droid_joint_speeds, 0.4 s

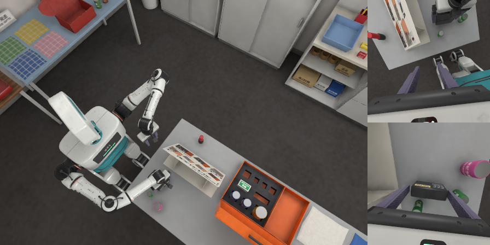R joints 86 1 -101 73 -91 78 -97, 464 47 54, 0 0 -100, -17 -98 0, 122. L joints 143 55 -113 134 125 -87 61, 285 206 288, 0 0 -100, -18 -98 0, 58. Torso joints 339. Base. Camera 752 -60 1675, -25 32 -92, 82 58 -2

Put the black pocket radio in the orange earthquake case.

[0.00, 0.00, 0.00, 0.00, 0.00, 0.00, 0.00, 0.36, 0.00, 0.00, 0.00, 0.00, 0.00, 0.00, 0.00, 0.55, 0.000, 0.000, 0.000, 0.000]
